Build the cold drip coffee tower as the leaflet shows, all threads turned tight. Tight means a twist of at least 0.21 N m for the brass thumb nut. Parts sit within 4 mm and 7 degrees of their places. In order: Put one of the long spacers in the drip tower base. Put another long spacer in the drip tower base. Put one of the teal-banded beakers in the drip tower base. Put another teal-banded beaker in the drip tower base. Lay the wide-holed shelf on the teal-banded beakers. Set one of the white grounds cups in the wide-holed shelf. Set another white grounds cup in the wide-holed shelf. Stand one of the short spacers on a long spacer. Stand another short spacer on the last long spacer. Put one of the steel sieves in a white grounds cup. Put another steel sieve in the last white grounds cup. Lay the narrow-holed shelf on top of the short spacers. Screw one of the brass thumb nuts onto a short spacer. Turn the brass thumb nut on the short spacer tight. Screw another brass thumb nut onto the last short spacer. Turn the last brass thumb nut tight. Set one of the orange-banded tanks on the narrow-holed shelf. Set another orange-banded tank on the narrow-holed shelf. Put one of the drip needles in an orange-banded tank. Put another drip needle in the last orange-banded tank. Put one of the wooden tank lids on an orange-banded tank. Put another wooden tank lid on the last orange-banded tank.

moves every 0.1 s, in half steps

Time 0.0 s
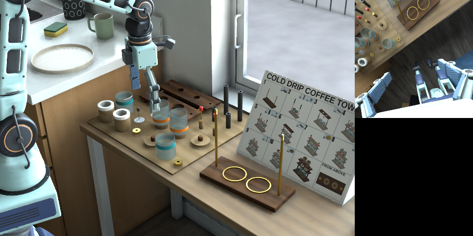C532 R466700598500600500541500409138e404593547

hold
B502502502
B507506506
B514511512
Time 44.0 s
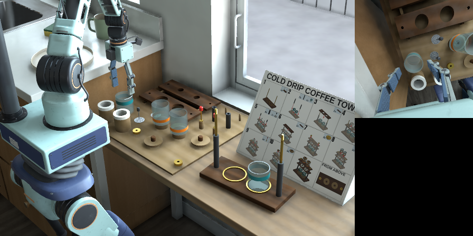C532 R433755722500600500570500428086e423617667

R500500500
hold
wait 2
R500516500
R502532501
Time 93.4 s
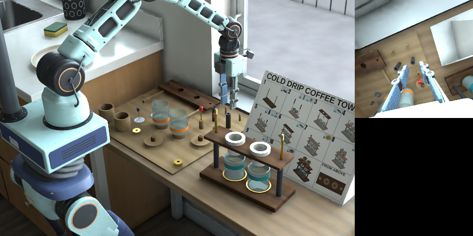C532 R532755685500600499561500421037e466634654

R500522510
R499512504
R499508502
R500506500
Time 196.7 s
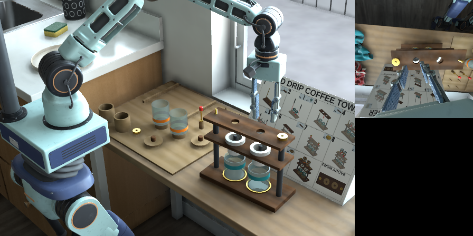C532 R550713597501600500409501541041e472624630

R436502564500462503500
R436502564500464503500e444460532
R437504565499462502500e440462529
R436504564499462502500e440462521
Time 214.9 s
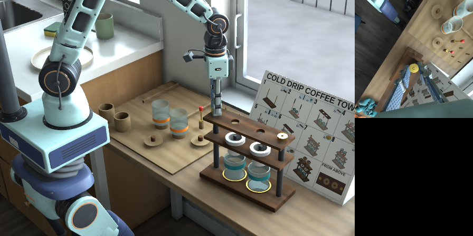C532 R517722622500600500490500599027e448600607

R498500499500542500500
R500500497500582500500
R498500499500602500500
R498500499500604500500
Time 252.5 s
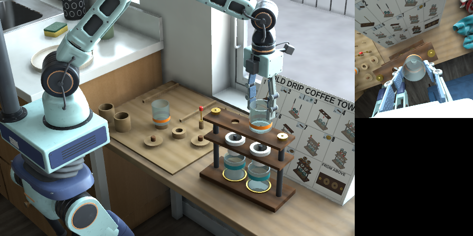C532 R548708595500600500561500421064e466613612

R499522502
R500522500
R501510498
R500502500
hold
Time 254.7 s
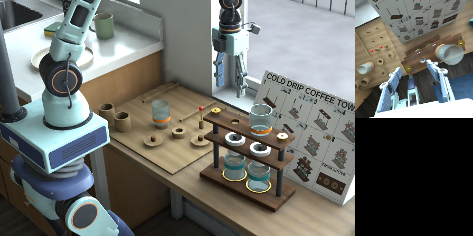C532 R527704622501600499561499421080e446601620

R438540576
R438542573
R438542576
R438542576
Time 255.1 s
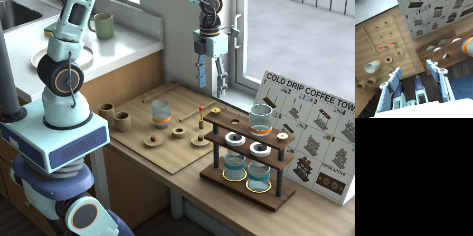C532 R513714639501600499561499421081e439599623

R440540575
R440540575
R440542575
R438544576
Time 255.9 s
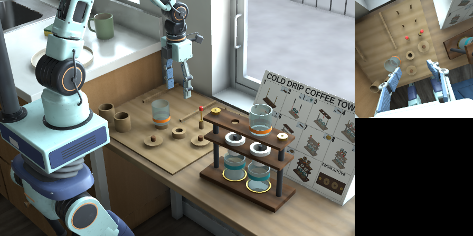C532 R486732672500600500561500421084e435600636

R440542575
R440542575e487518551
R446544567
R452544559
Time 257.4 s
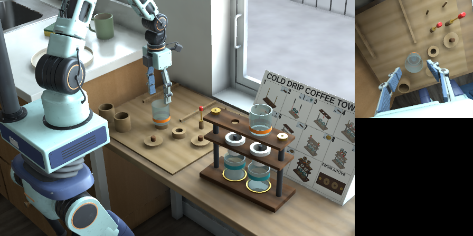C532 R470749693500600500561500421084e433609654

R501516498
R501532498500498500500
R502542501
R502544501
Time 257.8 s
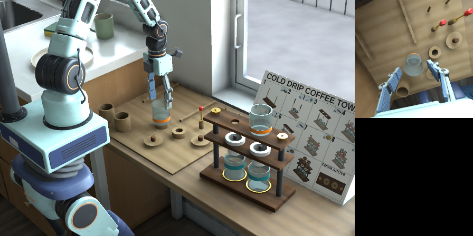C532 R470756693500600500562500421083e435612657

R500536500
R500524500
R500514500
R500508500
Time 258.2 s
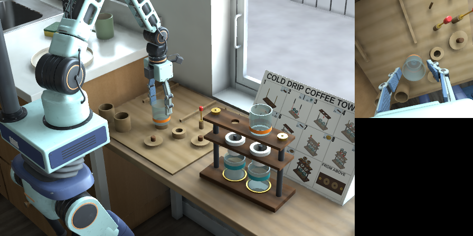C532 R470760693500600500562500421084e438616660

hold
hold
R500500500500500500470
hold
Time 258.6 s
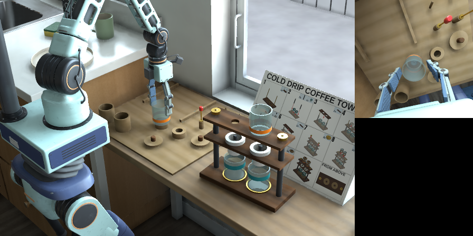C532 R470761693500600500562500421079e438616660

hold
hold
hold
hold
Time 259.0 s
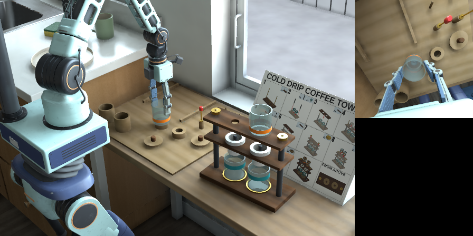C532 R470761693500600500562500421065e438616660

hold
hold
R500480500
R501460498
R505444494500502500500
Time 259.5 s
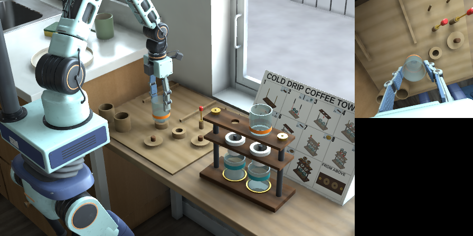C532 R470755692500600500562500421065e436613658

R513438487
R526436475500504500500
R541436459500508500500
R551440446499508502500
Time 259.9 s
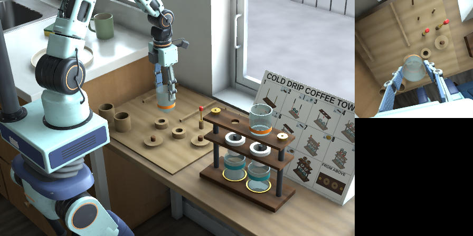C532 R477741686500600501558501419065e434606648

R560442438499510502500
R563440435498510499500
R560440435498510499500
R560440435498512499500
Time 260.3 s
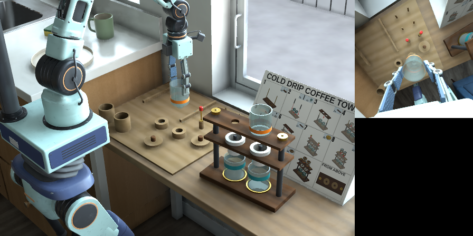C532 R491728671500600500552500414065e434601637

R560442433500512500500
R558442431500510500500
R557440430500510500500
R556440427498510499500
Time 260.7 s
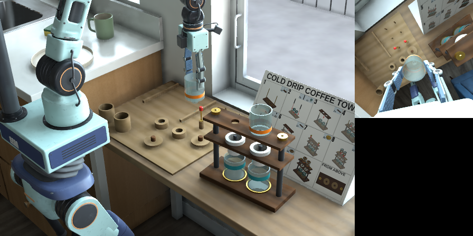C532 R503715656500600501545501411065e434598629

R554442428498510499500
R554440428498510499500
R552442426500512500500
R552448423500512500500
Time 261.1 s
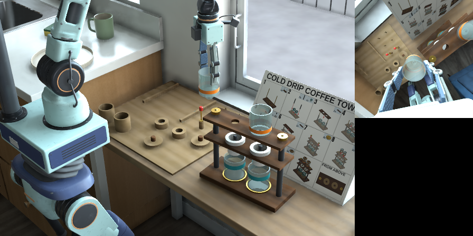C532 R515702639500600501537501407065e435597624

R551456421500512500500
R554474415498512499500
R553492409498512499500
R549506411500512500500
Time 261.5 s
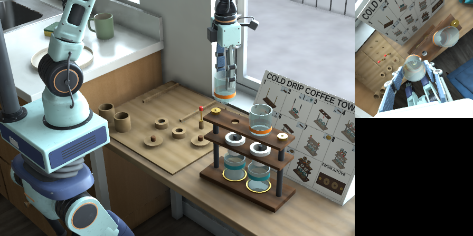C532 R526698620500600501528501404065e442599621

R543514422500510500500
R528524446498508499500
R513528472
R502522491
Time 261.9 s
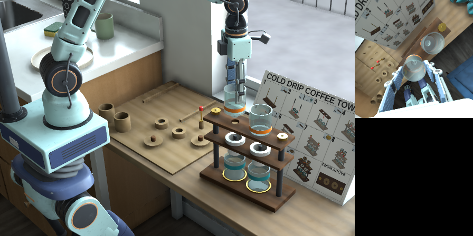C532 R531703610500600500524500403065e449602619

R501514498
R500508500
R500504500
hold
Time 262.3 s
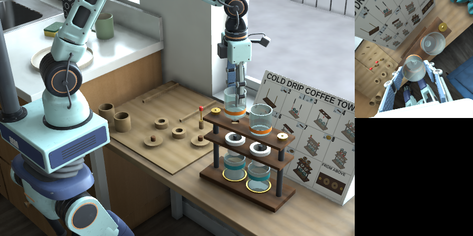C532 R531705610500600500524500403065e450603619

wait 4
R500502500
R499506502
R499510502
R500512500
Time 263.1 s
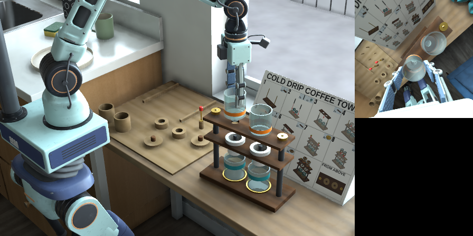C532 R531706610500600500524500403065e450603619

R500510500
R500510500
hold
hold
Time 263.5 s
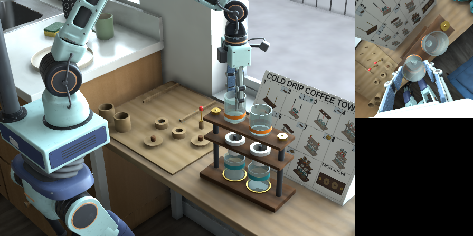C532 R531708610500600500524500403065e451603619

hold
R500512500
R500522500
R500520500
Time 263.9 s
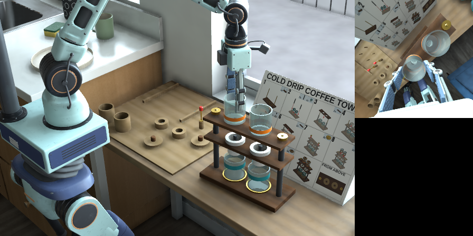C532 R531711610500600500524500403065e452604620

R500510500
R500504500
hold
hold
R500504500500500500513
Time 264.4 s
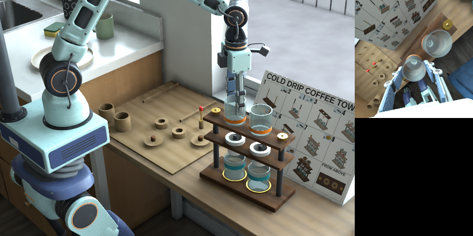C532 R531712610500600500524500403065e452604620

hold
hold
hold
R498498499
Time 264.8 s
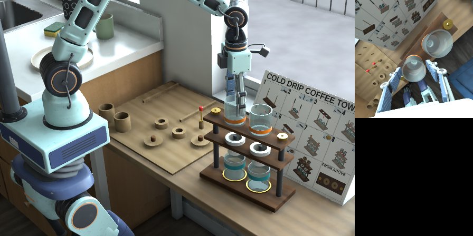C532 R531713610500600500524500403078e453605620

hold
hold
hold
R500480500
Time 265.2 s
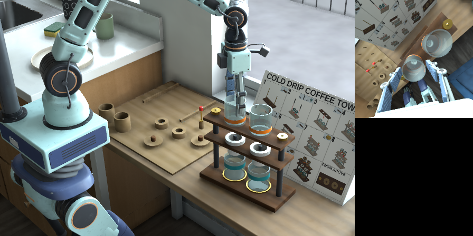C532 R531712610500600500524500403078e452604620

R499458504500500500496
R496438520500496500500
R492436542500492500488
R486460571500486500500e475490521
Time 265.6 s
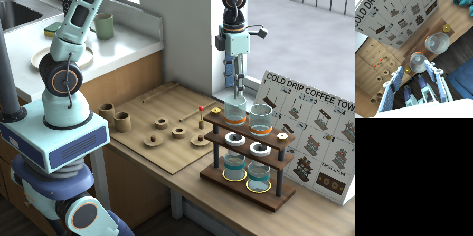C532 R530699617501600500528500404066e447601620

R483492591500482500490
R483514600500482500500
R483528594499484502493
R483550584499484502500
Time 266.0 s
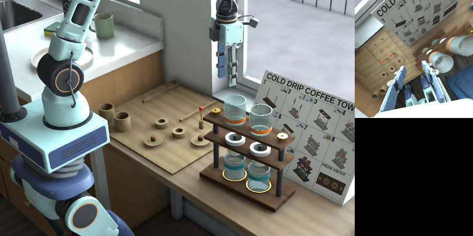C532 R526703637500600499541499409053e445601626

R485570575500486500494
R486578568503488500500
R486578568503486500494
R487576567501486498500
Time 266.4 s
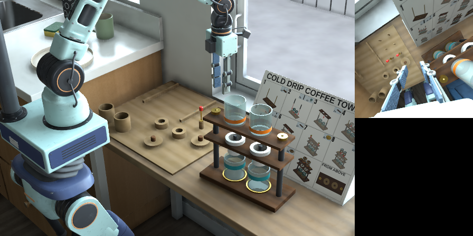C532 R523720653500600500550500413042e449606633

R487578567500488500495
R486580568500488500500
R488578565501488498496
R489572558501488498500
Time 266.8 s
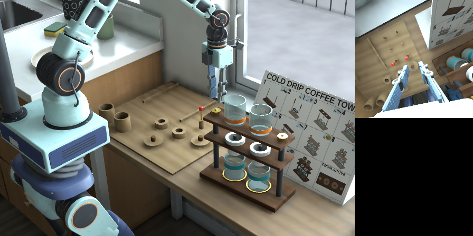C532 R520738667500600499558499418033e454614643

R491568549501490498500
R495554535503494500500
R496536517
R498520506
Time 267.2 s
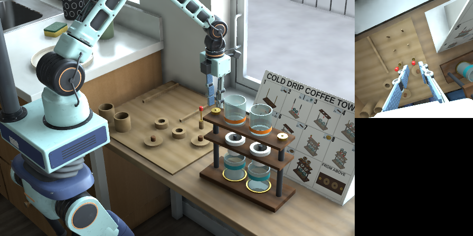C532 R519748674500600500561500421033e458620648

R499512504500498500500
R500508500
R500504500
hold
R500500500
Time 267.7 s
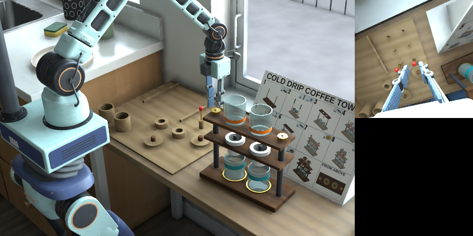C532 R519750674500600500562500421033e459621649

hold
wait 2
R501518498
R500534497
R500536497501502498500
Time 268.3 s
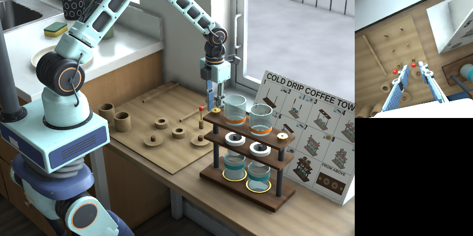C532 R519755674500600500562500421033e460623649

R500528500
R499518502500500500500
R499510502
hold
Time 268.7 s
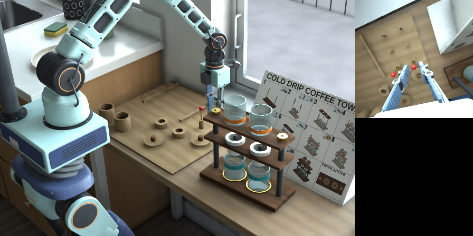C532 R519758674500600500561500421033e462625650

hold
R500500500500500500467
hold
hold
hold
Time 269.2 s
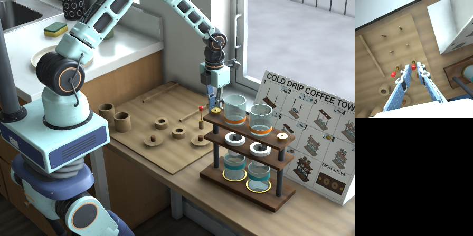C532 R519758674500600500561500421015e462625650

hold
hold
hold
hold
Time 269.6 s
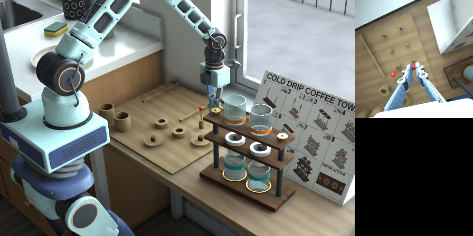C532 R519758674500600500561500421012e462625650

R500480500
R500458500
R501444498
R502440494
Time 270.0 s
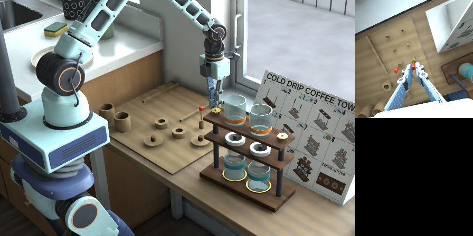C532 R519749674500600500561500421012e459621648

R507434482
R511428468500498500500
R517424454
R521420445
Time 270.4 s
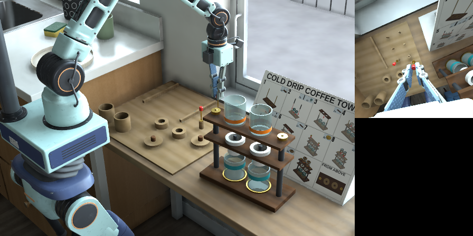C532 R522733666501600501562500421012e454613642

R525418438499498502500
R526418433499496502500
R526416433
R526414433500498500500
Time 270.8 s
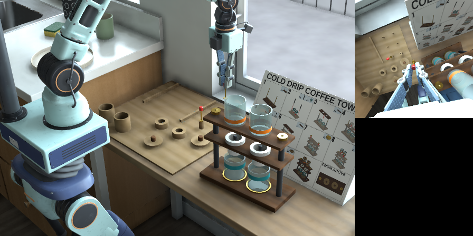C532 R527714651500600500563500423012e451607632

R524418435
R526418433500496500500
R526418433
R526416433499498502500e498494480
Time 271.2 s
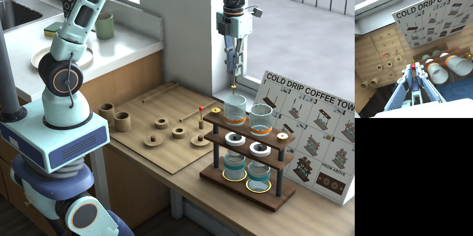C532 R533695636500600501565500424012e448603624

R528422430497498500500
R530432424500496500500
R532446416500496500500
R536458405500496500500
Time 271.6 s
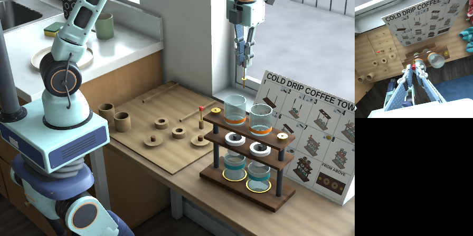C532 R539681619500600501567500426012e451603619

R538476402
R539492401498496499500
R535520410
R528546427500498500500
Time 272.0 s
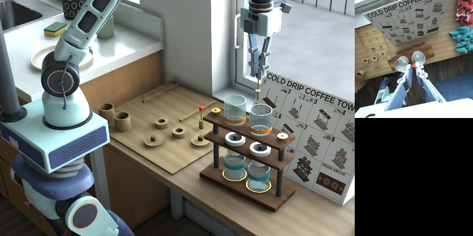C532 R547682598500600501569500427012e459608612

R517572460
R506586487498498499500
R499570502
R497544503498500499500
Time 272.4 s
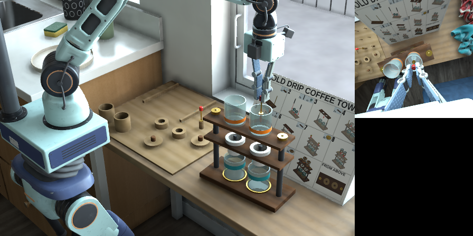C532 R548698595500600500570500428012e464611611

R500526500
R500516500
R500508500
hold
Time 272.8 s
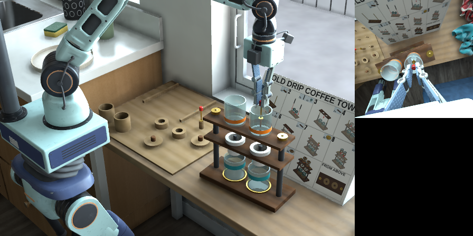C532 R548701595500600500569500428012e464612611

R500502500
hold
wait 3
R500502500
R500506500
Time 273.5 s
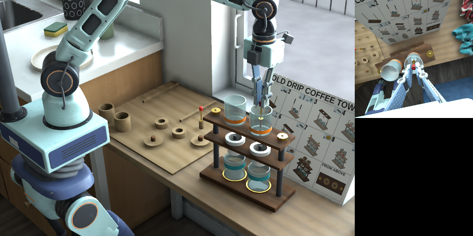C532 R548701595500600500569500428012e464612611

R498510499
R498512499
R500512500
R502510501
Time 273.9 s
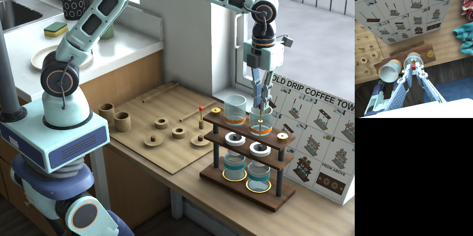C532 R548704595500600500569500428012e465612611

R499508502
hold
R500500500
hold
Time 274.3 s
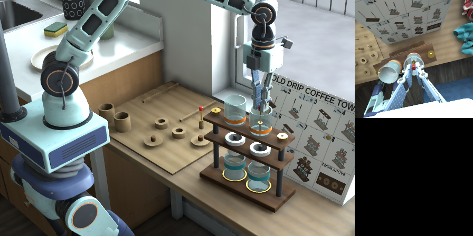C532 R548705595500600500569500428012e465612611

hold
R500514500
R500528500
R500530500
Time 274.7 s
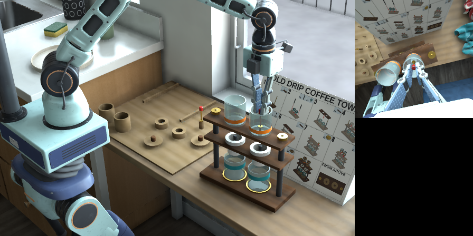C532 R548709595500600500569500428012e466613611

R500522500
R500514500
R500508500
hold
hold
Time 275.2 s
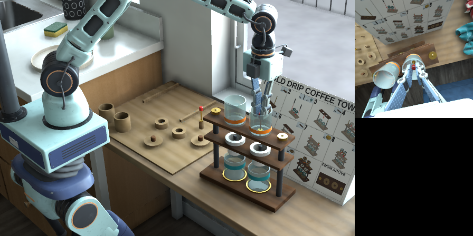C532 R548711595500600500569500428012e466613611

R500502500500500500510
R500500500500500500507
R500498500
hold
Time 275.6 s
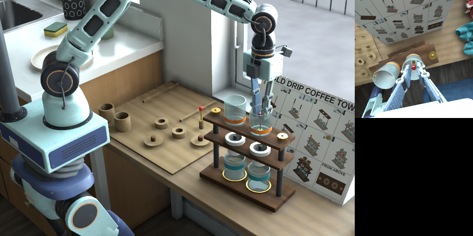C532 R548711595500600500569500428020e466613611

hold
hold
R500478500
R498456506
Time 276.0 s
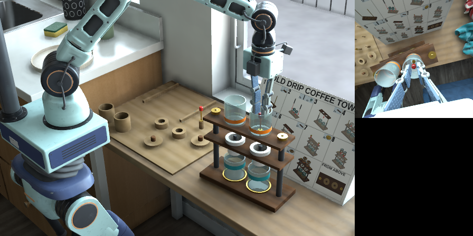C532 R548708595500600500569500428020e466613611

R489442527
R476444552500500500503
R464466576
R457490591
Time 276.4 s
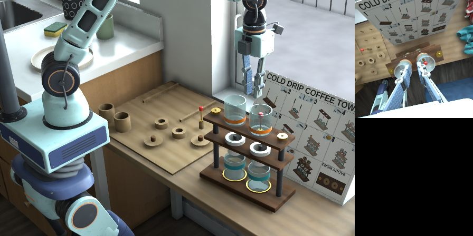C532 R542698608501600500569499428023e458607615

R456504598
R458508597
R456516596e471490536
R458526593500500503504
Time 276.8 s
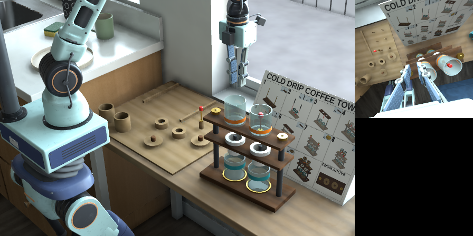C532 R533701629501600500569499428023e450603622

R459542588
R463556581
R463564581
R464564579
